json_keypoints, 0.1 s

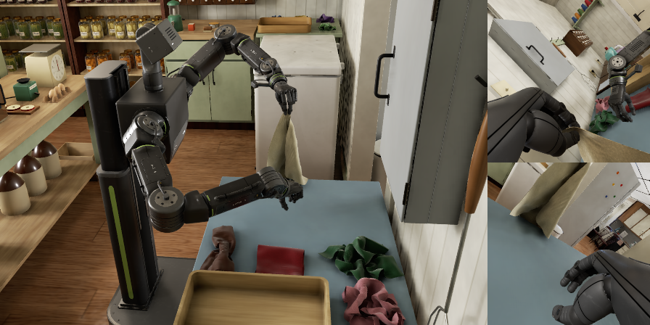R 520 -202 850, 12 20 -97, 46 86 23, 25, tips 12 21 105, 20 58 106, 5 58 105, -8 34 55, -18 33 50. L 496 60 1054, 23 -48 -85, -37 76 -53, 0, tips 13 -36 103, 19 -45 105, 5 -45 104, -9 -36 47, -18 -35 42. Base. Camera 561 -1469 1675, -13 87 -47, 99 13 -3
{"right": {"points": [505.7, -226.7, 967.1, 509.3, -221.6, 845.2, 530.0, -182.9, 855.8], "thumb": [12.2, 20.7, 104.6], "index": [19.8, 58.3, 105.8], "middle": [5.3, 58.5, 105.3], "ring": [-8.2, 33.6, 55.3], "little": [-17.8, 32.7, 50.0]}, "left": {"points": [468.5, 117.2, 1155.6, 492.0, 67.7, 1048.4, 499.4, 52.4, 1059.0], "thumb": [13.3, -36.1, 102.7], "index": [19.4, -45.0, 104.6], "middle": [4.6, -45.2, 104.4], "ring": [-8.8, -35.7, 46.7], "little": [-18.3, -35.3, 42.4]}, "base": [0.0, 0.0, 0.000]}

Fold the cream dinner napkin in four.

{"right": {"points": [492.0, -230.0, 969.3, 493.3, -229.2, 847.2, 514.3, -189.9, 856.1], "thumb": [12.4, 20.8, 104.6], "index": [19.8, 57.6, 105.8], "middle": [5.2, 58.4, 105.3], "ring": [-8.2, 33.6, 55.8], "little": [-17.7, 32.7, 50.5]}, "left": {"points": [454.5, 68.6, 1158.0, 479.1, 19.7, 1050.7, 486.8, 4.5, 1061.3], "thumb": [13.4, -42.0, 100.6], "index": [18.6, -41.0, 102.9], "middle": [4.6, -42.4, 103.1], "ring": [-8.9, -35.9, 46.6], "little": [-17.7, -34.5, 43.2]}, "base": [0.1, 0.0, 0.000]}
